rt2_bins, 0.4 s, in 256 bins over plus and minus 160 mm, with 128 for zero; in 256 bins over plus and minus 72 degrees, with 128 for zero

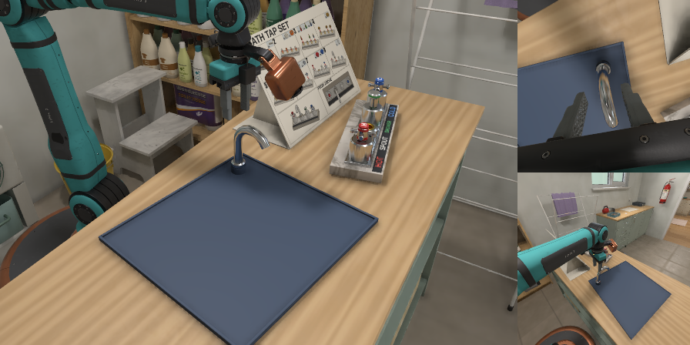R 494 -150 171, -3 2 -100, 66 75 0, 46. Base. Camera 567 -1078 652, -2 82 -58, 100 2 -1

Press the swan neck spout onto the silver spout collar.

0 128 127 94 128 128 129 147 128 128 128
